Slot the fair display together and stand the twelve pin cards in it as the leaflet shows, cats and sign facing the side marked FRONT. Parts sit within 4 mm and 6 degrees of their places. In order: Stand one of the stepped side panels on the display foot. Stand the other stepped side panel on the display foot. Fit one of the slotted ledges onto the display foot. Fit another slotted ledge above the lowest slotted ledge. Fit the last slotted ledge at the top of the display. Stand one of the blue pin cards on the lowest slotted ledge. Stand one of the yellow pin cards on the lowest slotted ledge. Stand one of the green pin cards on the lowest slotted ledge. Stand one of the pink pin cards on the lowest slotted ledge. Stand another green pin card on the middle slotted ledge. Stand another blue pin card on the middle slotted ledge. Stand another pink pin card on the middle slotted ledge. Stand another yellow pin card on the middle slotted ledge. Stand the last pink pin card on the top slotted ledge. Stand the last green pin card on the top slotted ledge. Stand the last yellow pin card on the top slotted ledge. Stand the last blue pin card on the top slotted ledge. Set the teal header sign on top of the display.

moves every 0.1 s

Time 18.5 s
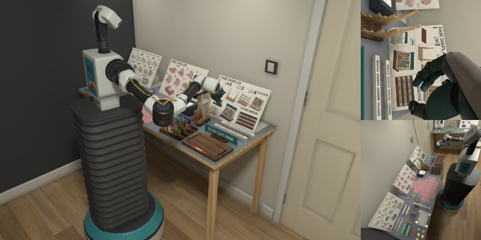C528 R556678643548585522484484597022t515528625i524565625m506565626r490540567l478539560e482649556

R478518536508489490500
R482512527507491491500
R486507520505494493500
R492503511503497496500
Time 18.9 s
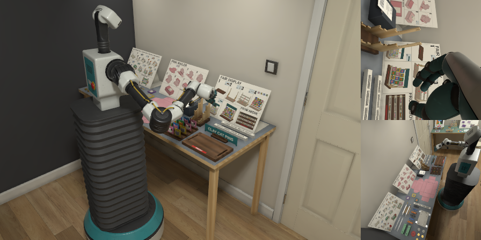C528 R550682653554577534472478594022t515528625i524565625m506565626r490540567l478539560e478660558

hold
R499499502
hold
hold
R498503507499498500500
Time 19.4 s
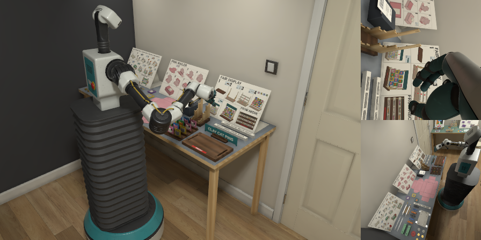C528 R549683654554577535472478593022t515528625i524565625m506565626r490540567l478539560e478661558

R496508514498495500500
R494516525497492499500
R492522534496489498500
R490528541495487498500
